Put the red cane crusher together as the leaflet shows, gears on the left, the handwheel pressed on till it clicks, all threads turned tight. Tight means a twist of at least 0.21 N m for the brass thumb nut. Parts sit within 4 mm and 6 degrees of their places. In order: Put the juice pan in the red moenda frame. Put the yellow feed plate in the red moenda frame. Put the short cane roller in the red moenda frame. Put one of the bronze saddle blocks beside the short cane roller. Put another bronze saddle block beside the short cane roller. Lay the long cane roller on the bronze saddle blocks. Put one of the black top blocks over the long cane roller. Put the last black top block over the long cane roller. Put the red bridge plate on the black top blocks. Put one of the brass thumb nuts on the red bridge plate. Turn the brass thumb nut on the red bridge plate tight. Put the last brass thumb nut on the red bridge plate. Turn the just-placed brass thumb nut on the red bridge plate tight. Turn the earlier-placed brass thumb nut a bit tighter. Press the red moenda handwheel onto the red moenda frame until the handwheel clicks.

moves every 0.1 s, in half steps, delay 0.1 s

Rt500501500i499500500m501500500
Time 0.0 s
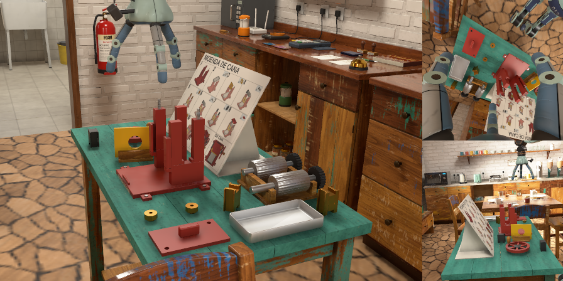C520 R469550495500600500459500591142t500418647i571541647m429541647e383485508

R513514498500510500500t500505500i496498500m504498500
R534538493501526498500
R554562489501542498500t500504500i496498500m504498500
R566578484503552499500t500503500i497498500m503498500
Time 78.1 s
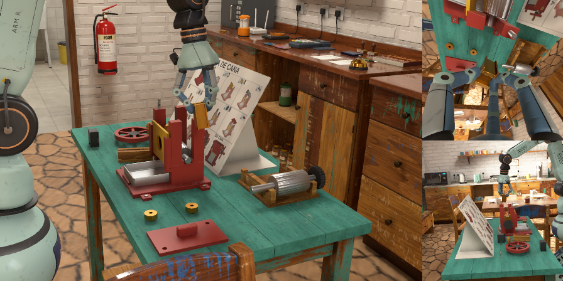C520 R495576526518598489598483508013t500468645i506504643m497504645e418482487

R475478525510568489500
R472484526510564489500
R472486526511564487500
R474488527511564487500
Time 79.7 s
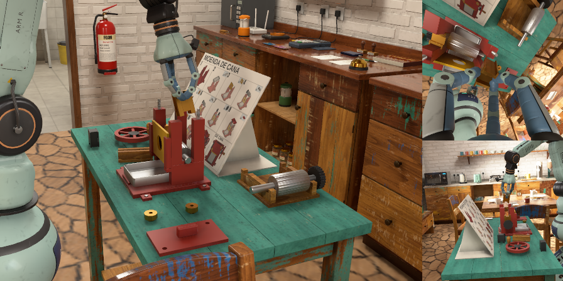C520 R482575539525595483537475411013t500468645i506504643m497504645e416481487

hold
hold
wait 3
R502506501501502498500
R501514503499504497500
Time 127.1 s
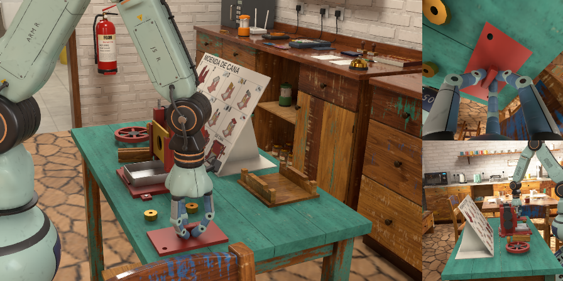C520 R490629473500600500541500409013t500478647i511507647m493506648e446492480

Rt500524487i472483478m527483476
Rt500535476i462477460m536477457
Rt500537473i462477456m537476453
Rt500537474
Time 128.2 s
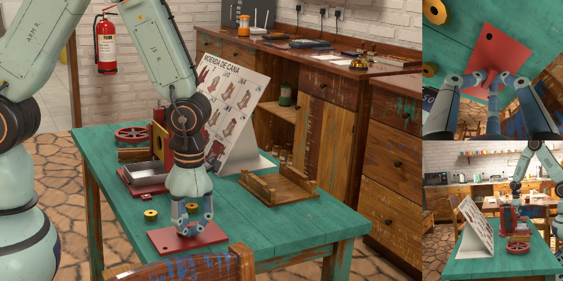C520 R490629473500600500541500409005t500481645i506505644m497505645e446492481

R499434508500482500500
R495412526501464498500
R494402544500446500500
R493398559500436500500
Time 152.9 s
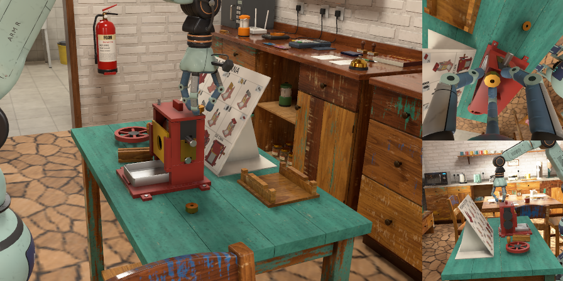C520 R492583543499600499406499466035t500474647i522513647m478513647e425491496

R500500500502518501500t500505500i496497500m505497500
R500500500503540499500
R500500500501570498500t500505500i496497500m505497500
R500500500500596500500t500505500i495498500m501500500
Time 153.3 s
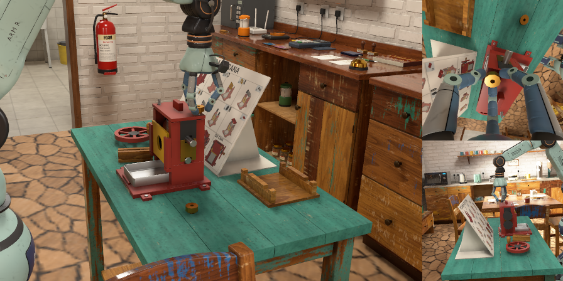C520 R491583543500600500400500496027t500478647i519510647m481512647e425491495

R502500501500608500500t500501500i495498500m500499499
R500502500500612500500t500502499i498499499m503498498
R500500500500614500500t500504498i494497497m508495497
R499500502500612500500t500507497i489496495m512493495
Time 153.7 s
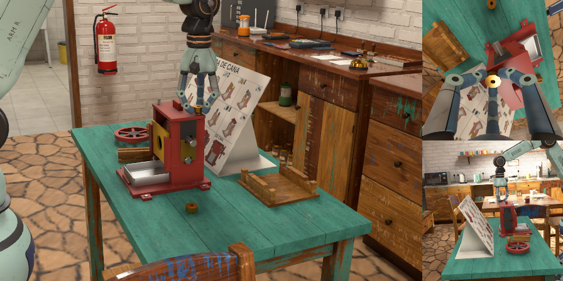C520 R492583543500600500423500564025t500480646i518508647m481512647e425491495

R502500501500614500500t500508497i487495494m513492494
R502500501500612500500i487496494
R502500501500612500500
R502500501501612498500m511492495
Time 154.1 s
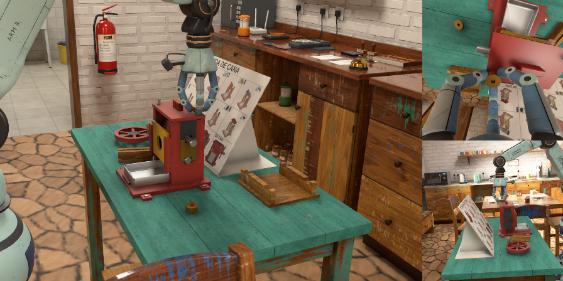C520 R491583543500600500508500600023t500481646i519507647m483511647e425491495

R502500501501614498500i487497495
R503500499502612501500
R503500499502612501500
R503500499500612500500
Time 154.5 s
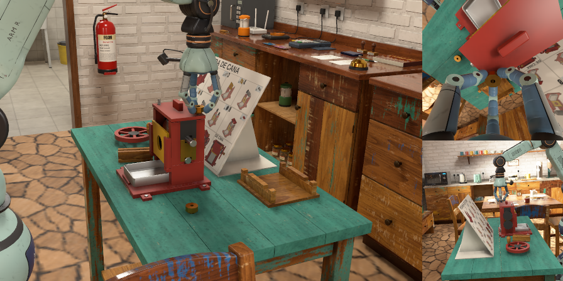C520 R491583543500600500581500558023t500481646i519507647m483511647e425491495

R503500499500612500500i486498494
R503500499500614500500
R503500499500614500500
R503500499500612500500
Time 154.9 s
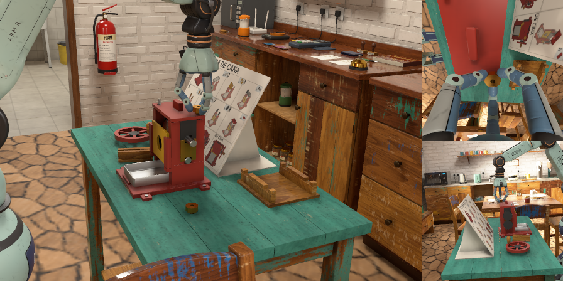C520 R491583543500600499597500477023t500481646i518507646m483510647e425491496

R501500496500614500500
R501500496500614500500
R501500498500612500500
R501500498500612500500
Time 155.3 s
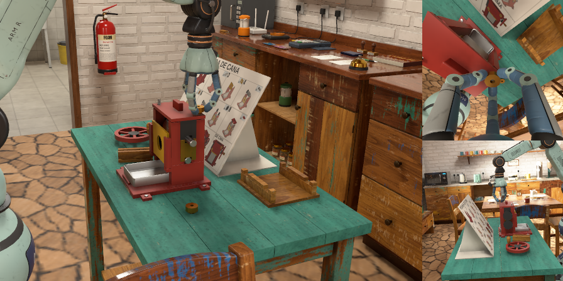C520 R492583543499600500555500417023t500481646i518507646m483510647e425491496

R501500498500612500500
R501500498500614500500
R499500497500612500500
R499500497500604500500
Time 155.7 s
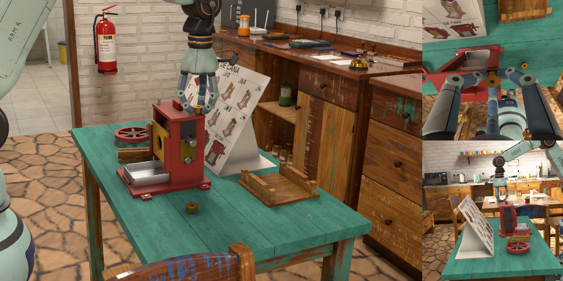C520 R492583543499600501463500407023t500481646i518508646m483510647e425491495

R501500498500564500500
Ri488498495
R500500500498504499500t500507497i490499496m510493495
Rt500505497i491500497m509494495
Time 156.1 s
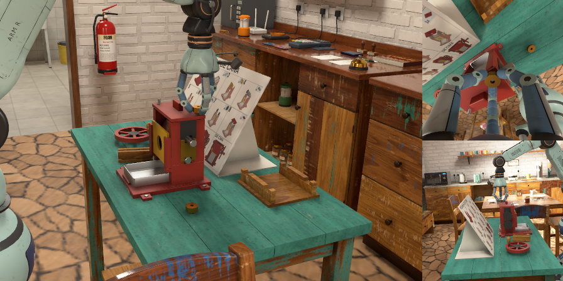C520 R492583543499600501438500422023t500481646i518508646m482510647e425491495

R498500499500500500500
Rt500505498
R500498500500496500500t500504499i494500498m507496497
R500498500500482500500t500502499i498500499m503499499
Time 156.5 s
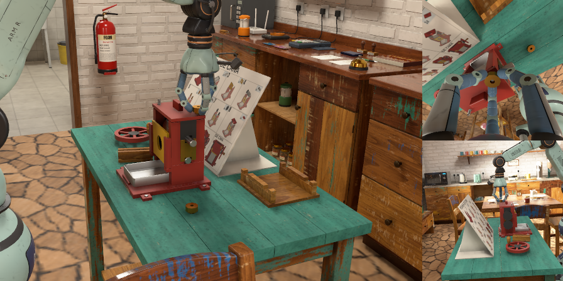C520 R492583543499600501439500421024t500480646i518508646m482510647e425491495

R498498499500464500500t500499500i501501500m499501500
R498498499500432500500t500497500i503501500m498502500
R498498499498402499500t500496500i504502500m496503500
R500498500498390499500m497502500
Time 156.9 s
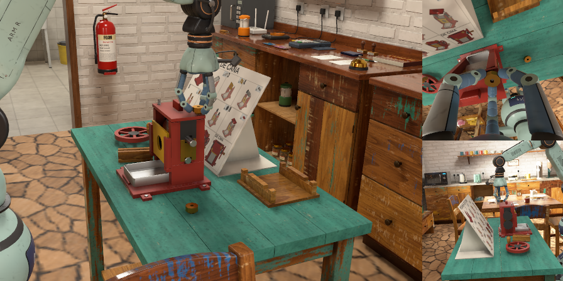C520 R492583543499600500483500401030t500477646i520510647m479512647e425491495

R500498500500386500500i503502500
R500500500500386500500t500499500
R500500500500390500500t500499500i501502500
R500500500500388500500i500501500
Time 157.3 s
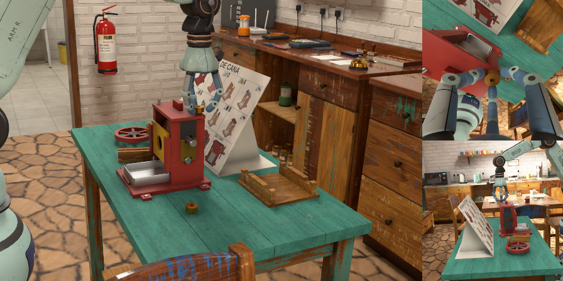C520 R492583543500600499555500416034t500475646i523512647m478513647e425491495

R501500498500386500500
R501500498500390500500t500499500
R500500500500388500500
R500500500500388500500
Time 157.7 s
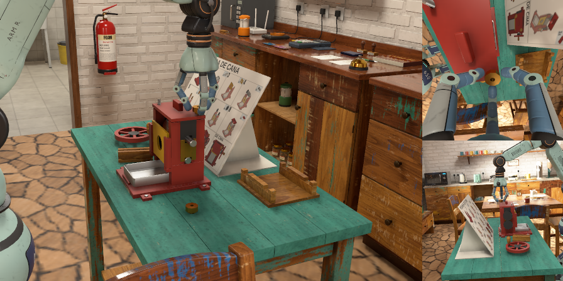C520 R492583543500600500600500498036t500474646i523512647m477513647e425491495

R500500500500388500500i500501500
R500500500500388500500
R500500500500388500500
R500500500500390500500
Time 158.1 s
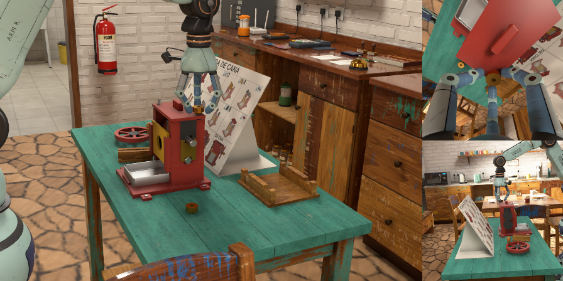C520 R492583543500600500567499574036t500474646i523513647m477513647e425491495

R500500500500388500500
R500500500498386499500
R500500500498386499500
R499500502500388500500
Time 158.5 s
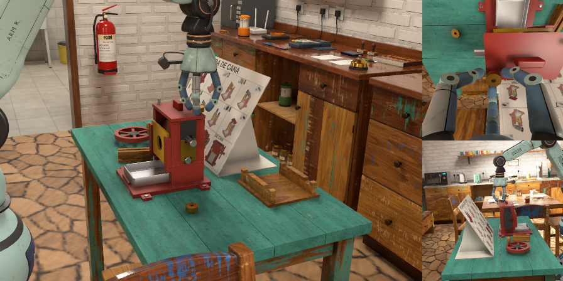C520 R492583543500600500487500599036t500474646i523513647m477513647e425491495

R500500500500390500500
R500500500500388500500
R500500500500386500500
R500500500500386500500
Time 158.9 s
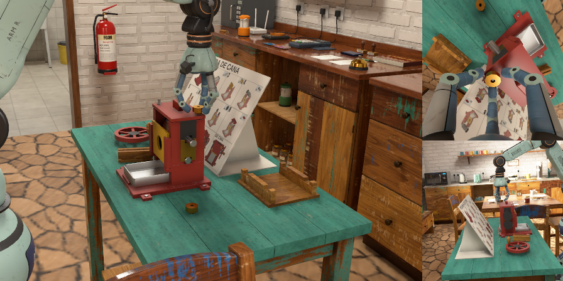C520 R492583543500600501417499556036t500474646i523513647m477513647e425491495

R500500500500388500500
R500500500500388500500
R500500500500398500500
R500500500500434500500
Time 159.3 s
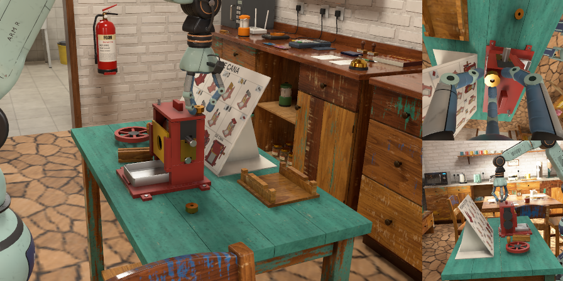C520 R492583543499600500403499476036t500474646i523513647m477513647e425491495

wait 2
R500500500500500500500
hold
R500500500500502500500t500504500i496497500m505497500
R500500500501518498500
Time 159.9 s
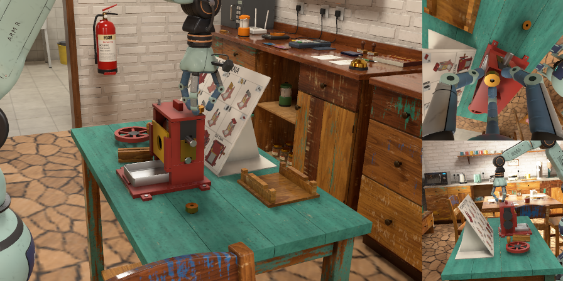C520 R492583543499600500406499467036t500474646i523513647m478513647e425491495

R500500500501538498500t500504501i496497500m505497500
R500500500500568500500t500504501i495498500
R502500501500598500500t500505500i495498500m501500499
R502502501500610500500i499500500
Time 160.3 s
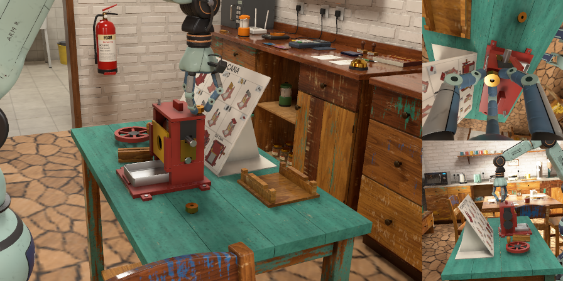C520 R492583543500600501400500506026t500479647i518510647m482512648e425491495

R500502500500612500500t500504498i495497497m507494497
R500500500500612500500t500506497i491495495m511491495
R500500500500612500500t500508496i487493494m514489494
R500500500500614500500m513490494
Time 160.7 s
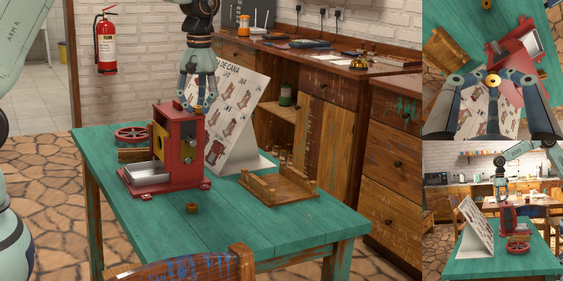C520 R492583543500600500430500572024t500481647i518510647m482512647e425491495

R501500498499612502500i487494494m512490494
R501500498499612502500
R501500498500612500500i488495494
R501500498500614500500
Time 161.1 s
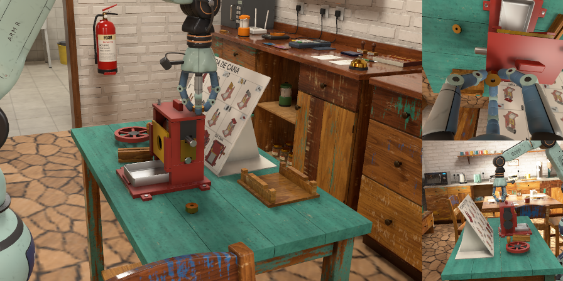C520 R492583543500600500509500600023t500481647i518509647m483511647e425491495

R501500498500614500500
R501500498500614500500
R501500498500612500500
R501500498500612500500
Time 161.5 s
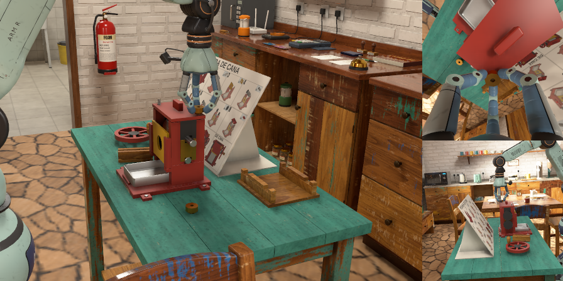C520 R492583543500600500587500549023t500480647i518509647m483511647e425491495

R501500498500614500500t500509496i486496494m510491494
R501500498502614501500
R501500498502612501500
R501500498500612500500
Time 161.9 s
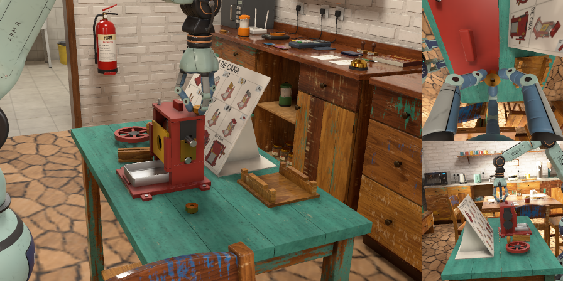C520 R492583543500600500597500476023t500480647i517509646m483510647e425491495

R500500500500614500500
R500500500500612500500
R501500498500612500500i489495495
R501500498500612500500
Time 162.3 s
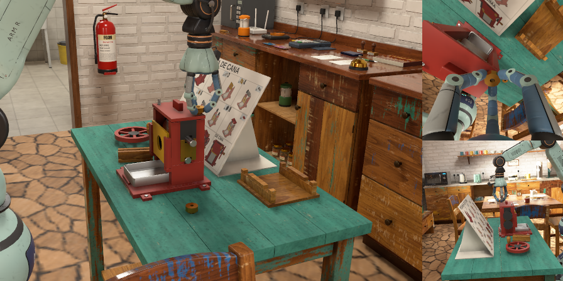C520 R492583543499600500535501406023t500480647i516510646m482510647e425491495

R500500500500610500500
R500500500500612500500
R500500500500606500500
R500500500500566500500
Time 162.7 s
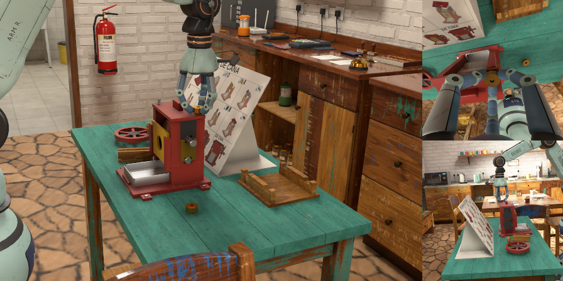C520 R492583543500600501454500411023t500480647i516510646m482510647e425491495

hold
R502500501500504500500t500508497i491495496m510493495
Rt500507497i493496496m509494496
hold
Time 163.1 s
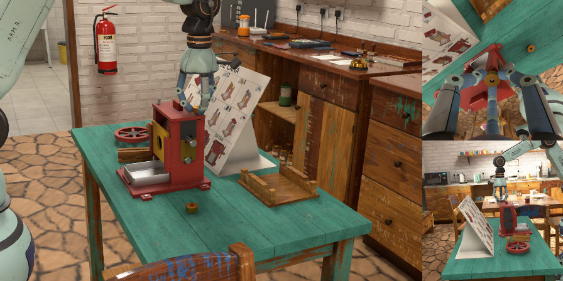C520 R492583543500600501437500422023t500480647i516510646m482510647e425491495

R500500500498496499500t500505498i494497497m507495497
R500500500498482499500t500502499i498499499m502498499
R500500500500464500500t500499500i501500500m499500500
R498498499500432500500t500497500i503501500m498502500
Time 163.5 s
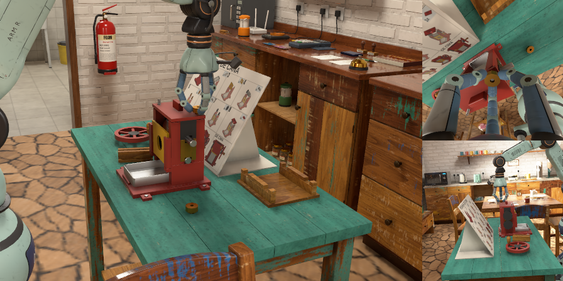C520 R492583543500600500445500416025t500479647i516511646m481510647e425491495

R498498499500402500500t500495500i505501500m496503500
R500500500500390500500t500495500i505502500
R500500500500388500500
R500500500500388500500t500499500
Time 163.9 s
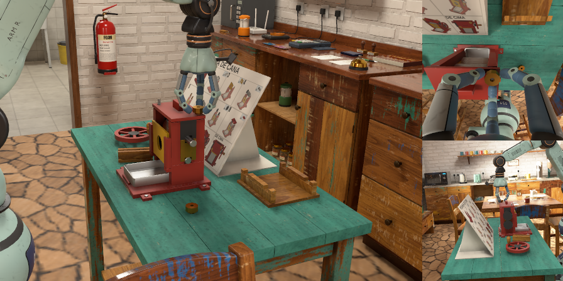C520 R491583543500600500515500401035t500474647i521513646m478513647e425491495

R500500500500388500500m500500499
R500500500500388500500t500501500
R500500500500386500500i500499500
R500500500500388500500
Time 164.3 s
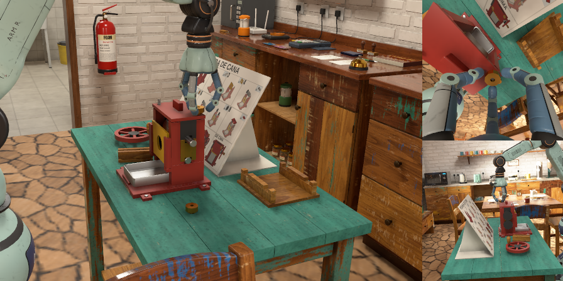C520 R491583543500600500585500447036t500474647i523514647m477513646e425491495

R500500500500390500500
R500500500500388500500
R500500500500388500500
R500500500500388500500
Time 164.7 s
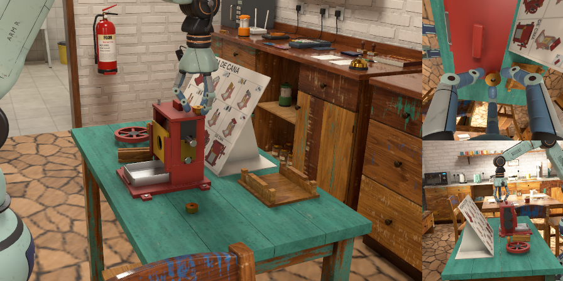C520 R491583543500600500598500519036t500474647i523513646m477513646e425491495

R500500500500388500500
R500500500500388500500
R500500500500388500500
R500500500500388500500
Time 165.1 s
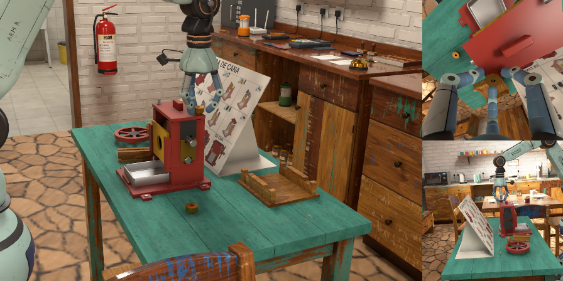C520 R491583543500600501540500592036t500474647i523513646m477513646e425491495

R500500500500388500500
R500500500500388500500
R500500500498388499500
R500500500498386499500
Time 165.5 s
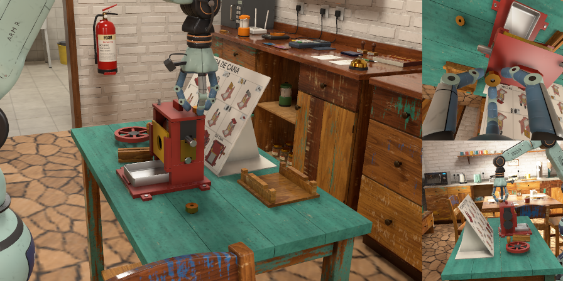C520 R491583543499600500458499591036t500474647i523513646m477513646e425491495

R500500500500388500500
R500500500500386500500
R500500500500388500500
R500500500500388500500
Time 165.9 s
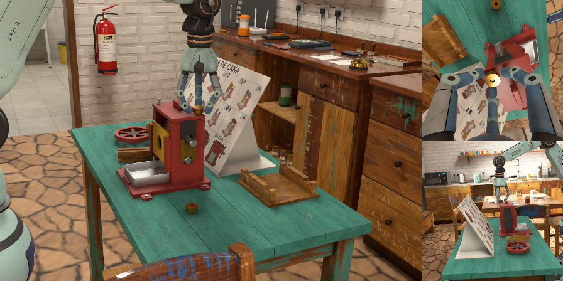C520 R491583543499600500404500527036t500474647i523513646m477513646e425491495

R500500500500394500500
R500500500500436500500
hold
hold
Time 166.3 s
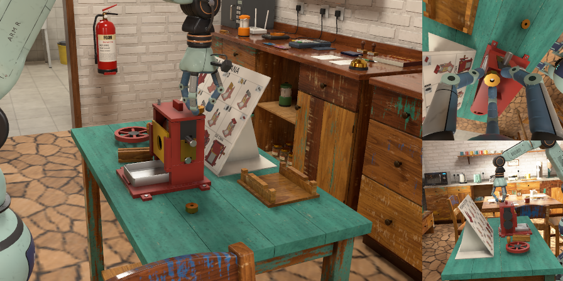C520 R491583543499600499406499467036t500474647i523513646m477513646e425491495

hold
R500500500500516500500t500506500i496498500m504498500
R500500500500538500500
R500500500503570499500t500506500i496498500
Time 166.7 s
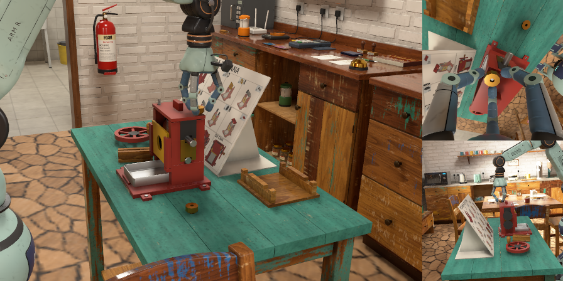C520 R491583543499600499404499471034t500476647i522512647m478512646e425491495

R500500500503598499500i496498500m504498500
R498500499500610500500t500500499i496498500m499500500
R500500500500614500500i496498500m499500500
R500500500500612500500t500505498i496499498m504497498
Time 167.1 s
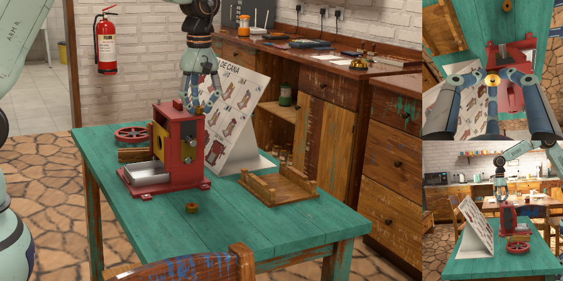C520 R491583543500600500407500537026t500479647i518510647m481511647e425491495

R500500500500612500500t500509497i492496495m509495496
R500500500500612500500t500511496i489494494m513492494
R499500502500612500500m511493495
R499500502500612500500
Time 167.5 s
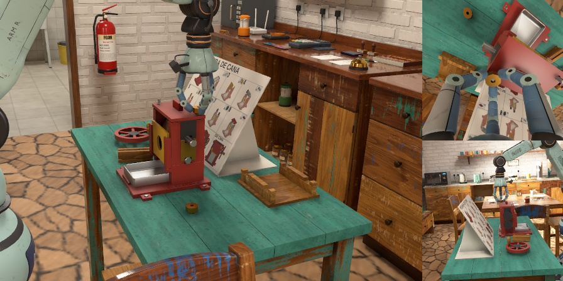C520 R491583543500600500467500595024t500481646i517509646m482511646e425491495

R500500500502612501500
R502500501502612501500
R502500501500612500500
R502500501500612500500
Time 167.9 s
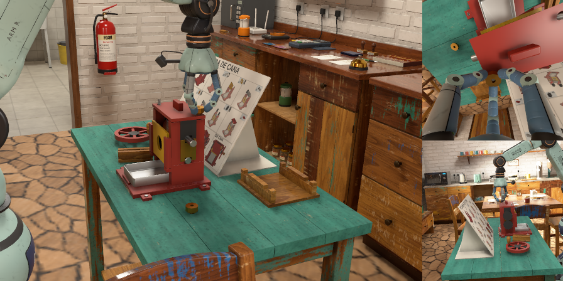C520 R491583543500600500558500581023t500481646i518509646m483511646e425491495

R502500501500614500500
R502500501500614500500
R502500501500614500500
R503500499500612500500t500510496i488496495m509493496
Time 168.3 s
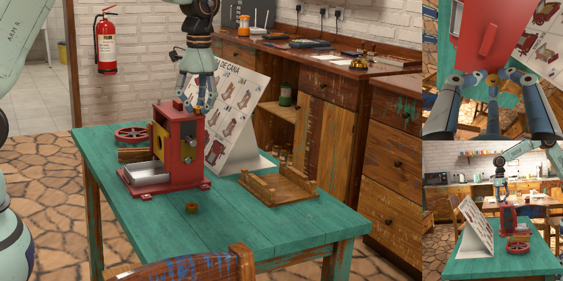C520 R491583543500600499598500520023t500481646i518508646m483511646e425491496

R503500499500612500500
R501500498500614500500
R501500498500612500500
R501500496500612500500
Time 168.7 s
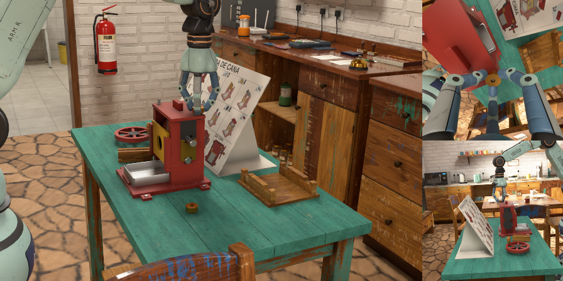C520 R491583543499600500572501430023t500481646i518509646m483511646e425491496

R501500496500612500500
R501500496498614499500
R499500497498612499500
R499500497500614500500
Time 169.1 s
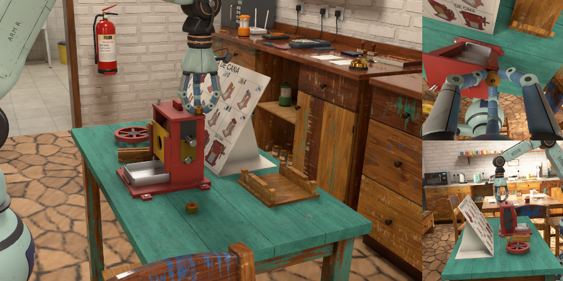C520 R492583543499600500494500400023t500481647i518509646m482511646e425491496

R499500497500604500500
R499500497500566500500
hold
hold
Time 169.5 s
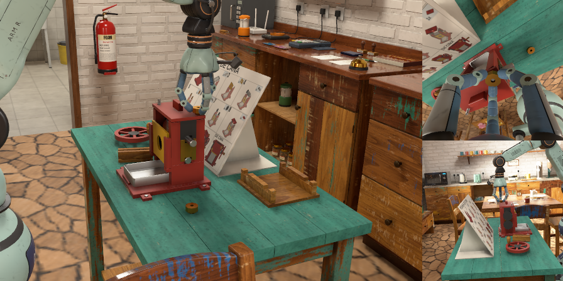C520 R492583543500600501438500421023t500481647i518509646m482511646e425491495

hold
R499498497498482499500t500506498i494498498m505497498
R499498497498462499500t500499500i499500500m501500500
R498498499500430500500t500498500i502501500m499502500
